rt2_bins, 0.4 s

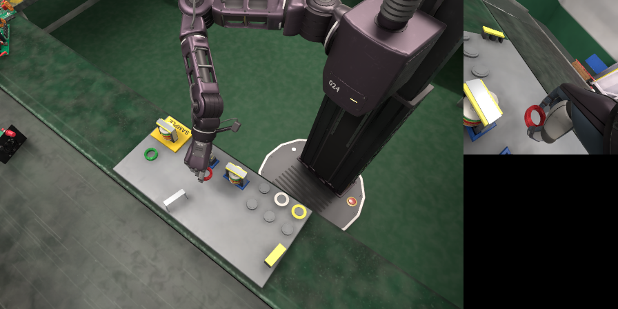R 488 -131 830, 1 0 -100, 85 53 1, 22, tips 12 16 104, 12 64 105, 5 37 55, -8 33 50, -17 33 45. Base. Camera 675 208 1617, -31 -37 -87, -76 65 0

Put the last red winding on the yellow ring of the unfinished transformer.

0 96 89 138 128 129 105 233 128 128 128 128 128 128 128 129 126 128 128 128 128 128 127 128 128 128
